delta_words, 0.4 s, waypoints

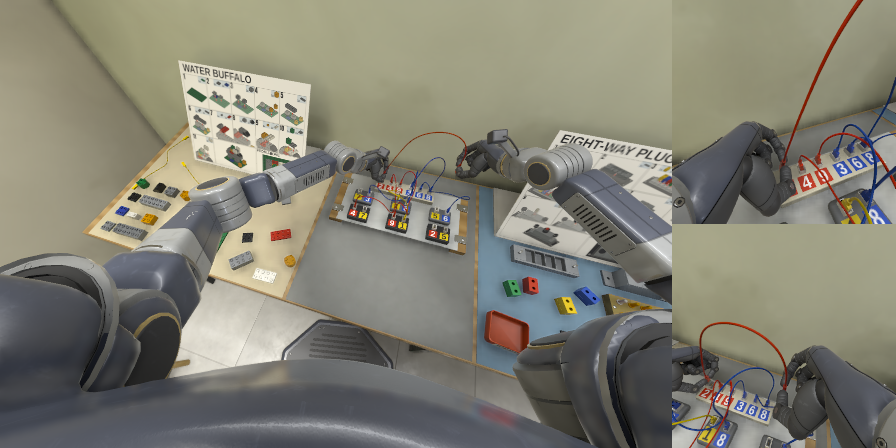R 327 479 444, -42 89 21, 34 -6 94, 0, tips 18 35 107, 20 55 108, 6 45 63, -10 43 56, -22 42 51. L 161 598 523, 52 85 -11, -30 5 -95, 0, tips 19 -35 106, 21 -54 107, 7 -45 63, -10 -43 56, -22 -42 51. Base. Camera 669, 0 87 49, 100 0 0

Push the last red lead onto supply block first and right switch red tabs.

R down 2 tipaway 0 close 1t501508496i500492496m500499501r500500500l500500500 L down 5 tipaway 0 open 1t502492496i500507496m500500501r500501500l500500500 B500500500
